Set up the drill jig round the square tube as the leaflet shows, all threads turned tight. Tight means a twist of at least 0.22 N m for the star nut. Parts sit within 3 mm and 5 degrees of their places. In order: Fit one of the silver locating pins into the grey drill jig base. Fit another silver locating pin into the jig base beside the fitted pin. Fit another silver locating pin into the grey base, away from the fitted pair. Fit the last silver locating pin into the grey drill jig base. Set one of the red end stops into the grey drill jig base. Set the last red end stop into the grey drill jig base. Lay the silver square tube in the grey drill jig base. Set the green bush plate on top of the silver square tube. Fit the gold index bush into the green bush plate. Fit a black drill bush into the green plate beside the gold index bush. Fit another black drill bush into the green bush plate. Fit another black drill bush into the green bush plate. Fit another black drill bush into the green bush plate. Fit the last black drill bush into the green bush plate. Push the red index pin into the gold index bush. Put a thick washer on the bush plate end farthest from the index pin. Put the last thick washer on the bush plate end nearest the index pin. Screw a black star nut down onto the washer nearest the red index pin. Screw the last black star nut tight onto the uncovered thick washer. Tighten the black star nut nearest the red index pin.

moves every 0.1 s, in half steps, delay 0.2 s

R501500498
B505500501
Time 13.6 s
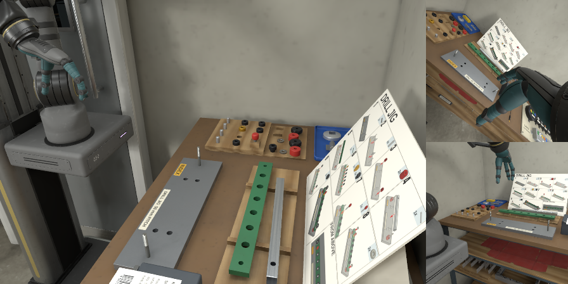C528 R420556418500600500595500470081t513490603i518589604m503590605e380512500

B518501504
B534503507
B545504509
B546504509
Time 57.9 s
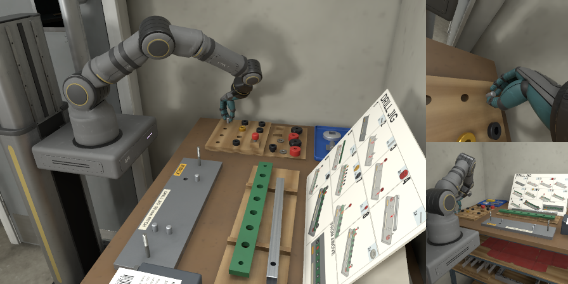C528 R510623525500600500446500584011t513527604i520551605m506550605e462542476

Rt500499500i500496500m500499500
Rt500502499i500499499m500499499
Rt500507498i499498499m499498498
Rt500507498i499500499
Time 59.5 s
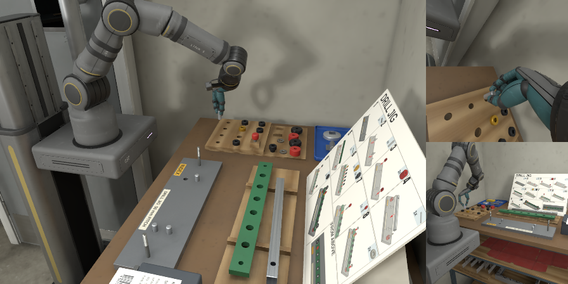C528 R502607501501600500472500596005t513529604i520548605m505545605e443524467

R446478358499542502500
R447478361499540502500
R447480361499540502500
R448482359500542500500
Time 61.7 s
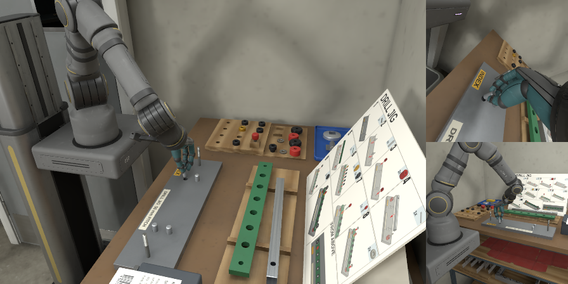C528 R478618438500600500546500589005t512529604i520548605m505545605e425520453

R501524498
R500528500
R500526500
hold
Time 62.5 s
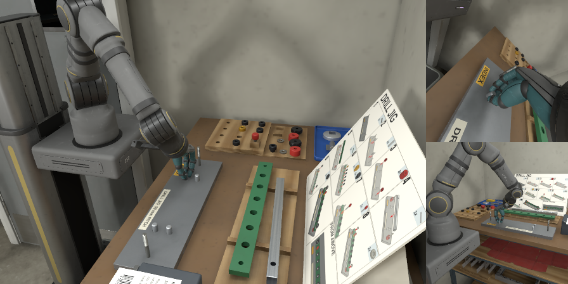C528 R478623438500600500546500589005t512529604i520548605m505545605e427522451

Rt501504498i499497499
Rt500501500i500499500m500499500
Rt500499500i500501500m500501500
Rt500499500i500501500m500502500
Rt500498500i500502500m500503500
Rt500498500i500503500m500503500
Rt500495500i500506500m500507500
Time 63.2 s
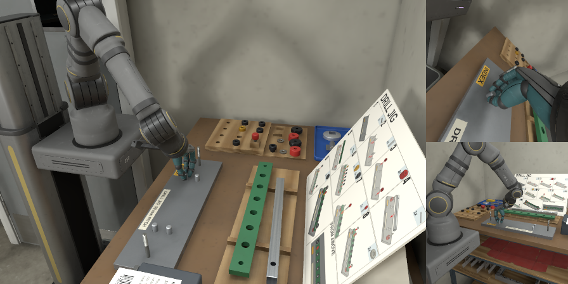C528 R478623438500600500546500589007t512528604i520549605m505546605e427522451

Rt500490500i500511500m500513500
Rt501486500i500514500m500516500
Rt501490500m500513500
hold
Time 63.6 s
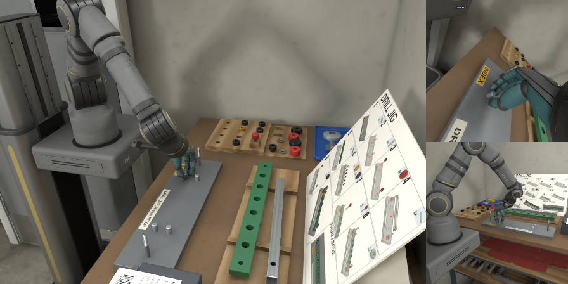C528 R478623438500600500546500589019t512523605i520555605m505553605e427522450

Rt500498500
hold
hold
R500498500
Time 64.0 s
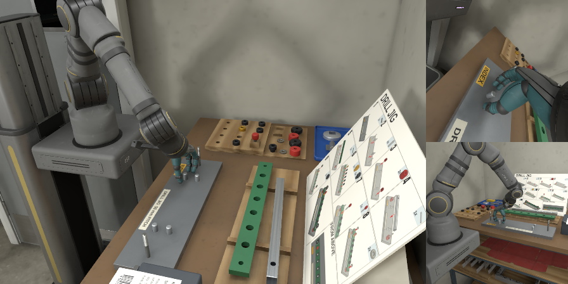C528 R478623438500600500546500589041t513513605i520566605m505566605e427522450

R500482500
R503462500500502500500
R508434503500508500500
R519418512500516500500
R545420530500528500500
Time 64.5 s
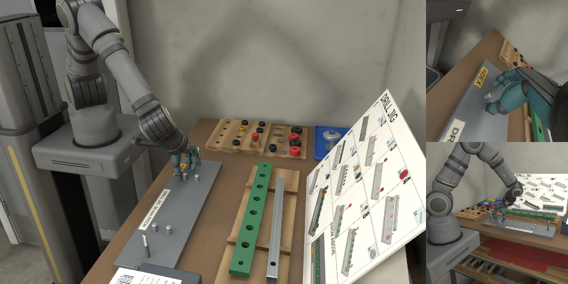C528 R478620438500600500546500589041t513512605i520566605m505566605e426521452

R574436548500538500500
R598460562500546500500
R611476570500550500500
R614490575500552500500
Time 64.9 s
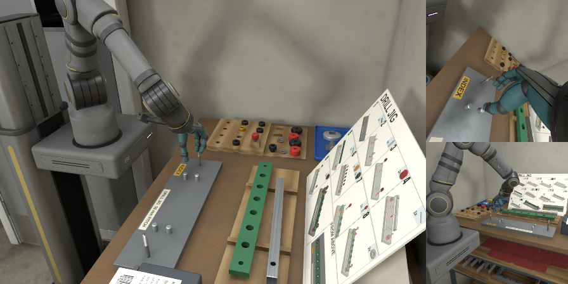C528 R485608442500600500559500581041t513512605i520566605m505566605e423517459

R616498576501552498500
R616502576501554498500
R617504575501554498500
R619506576500554497500
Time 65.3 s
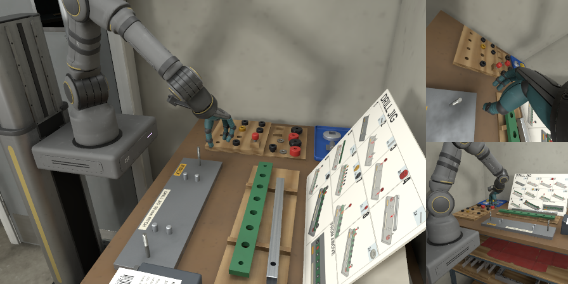C528 R503607454499600500579501561041t513512605i520566605m505566605e426516464

R617506577500552497500
R617506577500552497500
R619506576500552497500
R620508577500554497500
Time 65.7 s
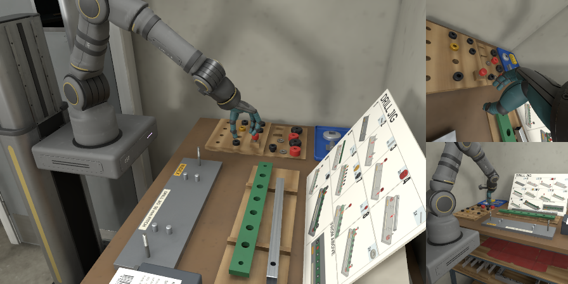C528 R521607466499600500593501536041t513512605i520566605m505566605e433518467

R620508577498554499500
R620508577498554499500
R619508576498552499500
R614512575497550498500
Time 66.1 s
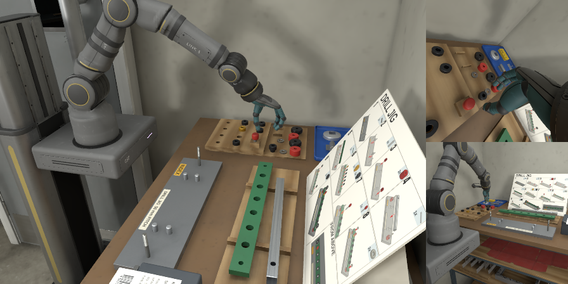C528 R539609477498600501600501508041t513512605i520566605m505566605e444523477

R605518570497548498500
R581532556495540496500
R554546538495532496500
R528548519497520498500
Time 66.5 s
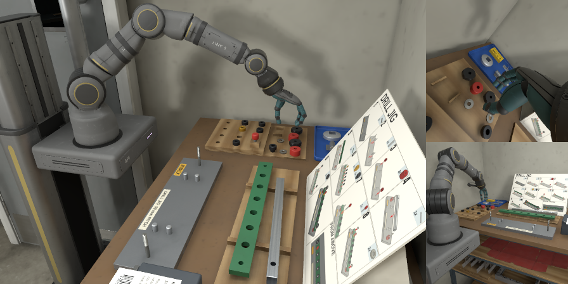C528 R557611488498600501598502481041t513512605i520566605m505566605e456535494

R514540508
R504526501
hold
hold
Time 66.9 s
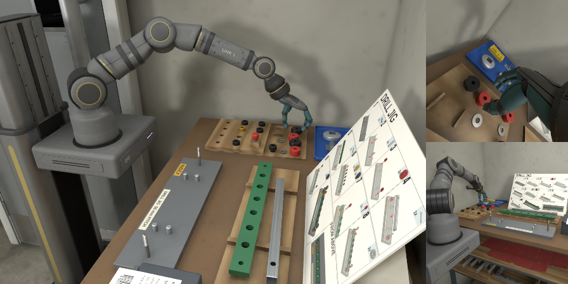C528 R562618492499600500596500470041t513512605i520566605m505566605e462545501

hold
hold
R500510497
R500520497
R498528499
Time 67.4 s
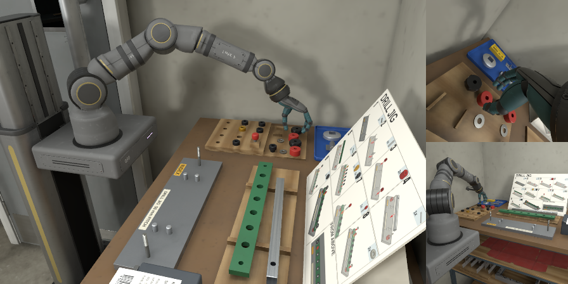C528 R562619492500600500595500470041t513512605i520566605m505566605e462546502

R498530499
R498526499
R500518497
R500510497
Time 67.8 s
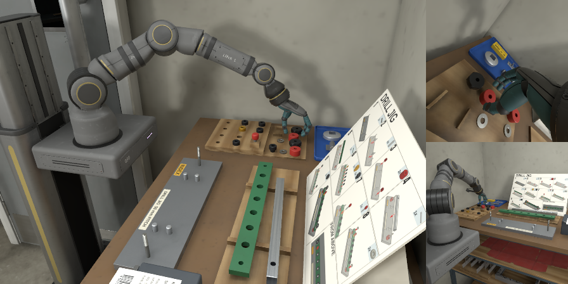C528 R562623492500600500595500470041t513512605i520566605m505566605e463548502

hold
hold
hold
Rt500504500i500497500m500497500
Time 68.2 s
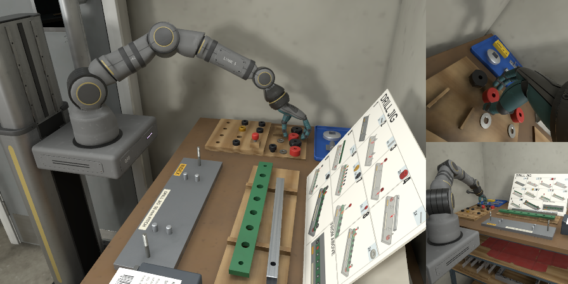C528 R562625492500600500595500470041t513512605i520566605m505566605e463549502

Rt500506500i500495500m500495500
Ri500495500
Rt500505500i500495500m500495500
Rt500499500i500495500m500495500
Ri500495500m500495500
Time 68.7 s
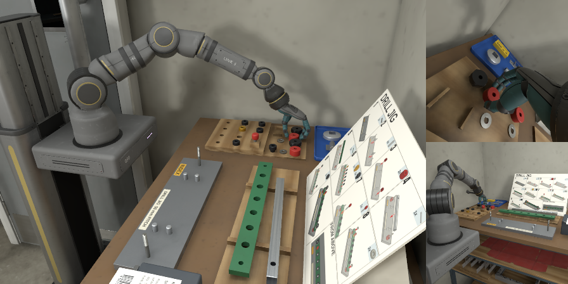C528 R562625492500600500595500470032t513517605i520561605m505562605e463549502

Ri501500500m500495500
Ri500501500m500495500
Rt500502500i500499500m500499500
Rt500507499i499496499m500499499
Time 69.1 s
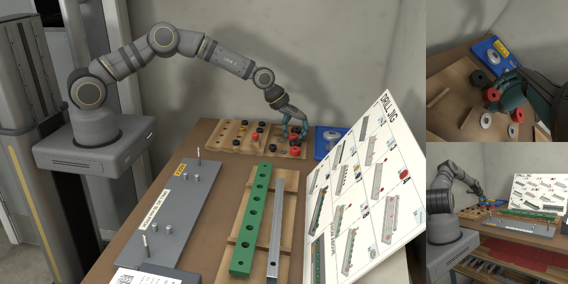C528 R562625492500600500595500470029t513516605i520558605m505557605e463549502

R498498499t500508499
R498482496i500497500m500497499
R493464492t500508499i500496500m500496499
R478444473i500495499
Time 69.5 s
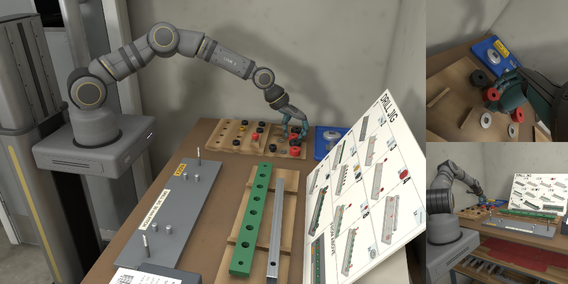C528 R562625492500600500595500470027t513517605i520557605m505557605e463549502

R460436451t501509498m500495498
R438438423t501510498
R425448405t501511498i499495499m500495498
R415460395t501512497i499494498m500494498
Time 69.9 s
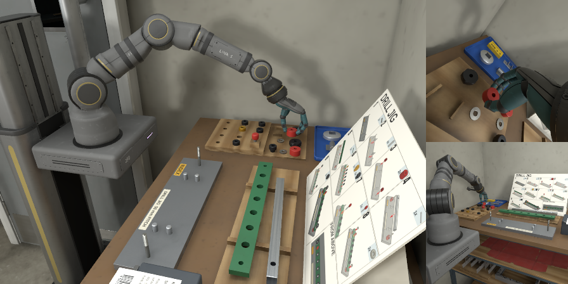C528 R558618488500600500595500470026t513518605i520556605m505556605e461543501

R410470391t501513497
R407476388
R408480387
R407480386
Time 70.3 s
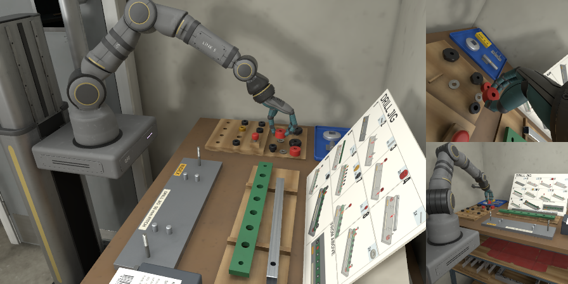C528 R545611472500600500595500470025t513518604i520556605m506556605e452530493

R408482387
R408480387
R408480387
R408480387
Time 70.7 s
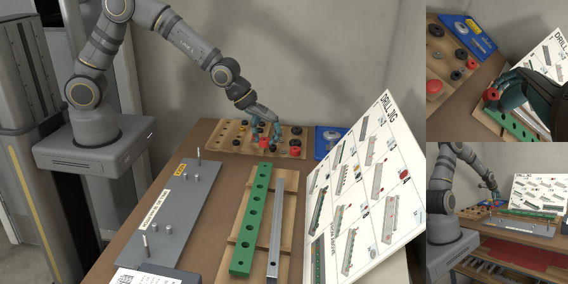C528 R531609454500600500595500470025t513518604i520556605m506556605e443521482

R408482387
R408482387
R407482386
R407482386
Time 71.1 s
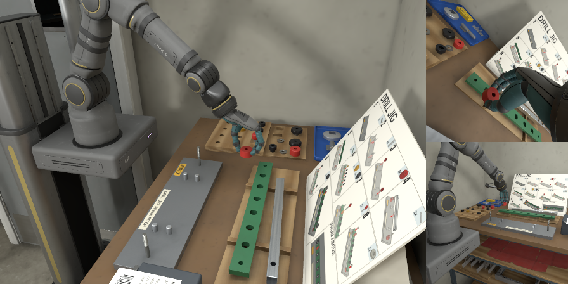C528 R517606436500600500595500470025t513518604i520556605m506556605e433517472

R407480386e467494477
R408480387
R410480385
R410482385
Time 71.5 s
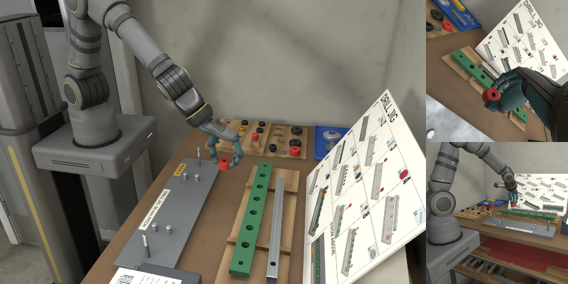C528 R502603419500600500595500470025t513518604i520556605m506556605e426515467

R408482387
R408482387
R408482387
R407484386
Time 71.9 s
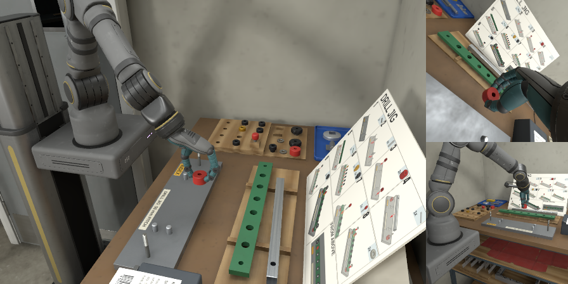C528 R488600401500600500595500470025t513518604i520556605m506556605e423516463

R408486387
R412492392
R420500401
R439520426
